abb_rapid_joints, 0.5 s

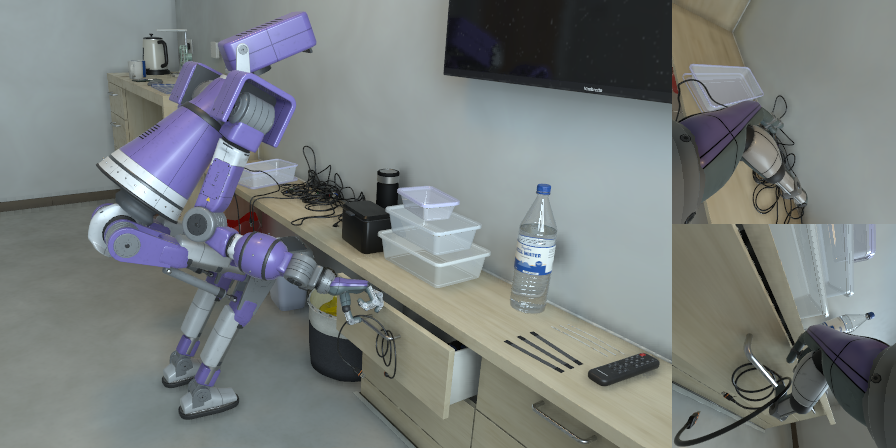R joints 14 -7 48 103 61 -18 -85, 308 -506 424, 22 -60 -77, 93 -10 34, 25, tips 17 19 106, 16 74 108, 7 43 74, -10 40 66. L joints 15 27 59 139 65 -67 91, 439 399 775, 78 -59 -23, -48 -79 38, 96, tips 15 12 123, 21 -106 124, 4 -106 125, -13 -107 122. Torso joints 152. Camera -477 -1629 1145, 49 81 -32, 86 -51 2
T_ROB_R: MoveAbsJ [13.7,-7.3,48.2,103.1,61.1,-18.2,-84.5], vmax, fine, tool0;
T_ROB_R: g_MoveTo 24.5;
T_ROB_R: Set_thumb [16.7,19.1,106.5];
T_ROB_R: Set_index [16.3,74.2,107.9];
T_ROB_R: Set_middle [6.6,43.2,74.1];
T_ROB_R: Set_ring [-10.1,40.2,65.9];
T_ROB_L: MoveAbsJ [15.5,26.8,58.6,138.7,65.5,-67.4,90.5], vmax, fine, tool0;
T_ROB_L: g_MoveTo 96.0;
T_ROB_L: Set_thumb [15.0,12.0,123.1];
T_ROB_L: Set_index [21.1,-105.7,124.2];
T_ROB_L: Set_middle [4.0,-106.2,125.3];
T_ROB_L: Set_ring [-12.6,-106.9,121.5];
Set_torso [152.1];

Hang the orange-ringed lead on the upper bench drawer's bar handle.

T_ROB_R: MoveAbsJ [14.4,-7.6,49.8,105.7,50.0,-24.4,-77.7], vmax, fine, tool0;
T_ROB_R: g_MoveTo 29.1;
T_ROB_R: Set_thumb [15.7,15.8,106.5];
T_ROB_R: Set_index [16.2,77.7,107.3];
T_ROB_R: Set_middle [6.6,43.1,73.9];
T_ROB_R: Set_ring [-10.1,40.1,65.4];
T_ROB_L: MoveAbsJ [15.5,26.9,58.7,138.7,65.5,-67.5,90.7], vmax, fine, tool0;
